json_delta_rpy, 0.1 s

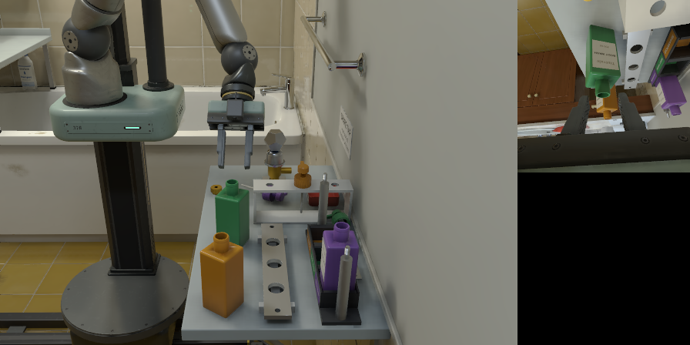R 442 383 166, 66 -4 -75, 6 100 0, 40. Camera 1324 417 572, -90 1 -44, 1 100 0

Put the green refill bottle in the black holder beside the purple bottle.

{}
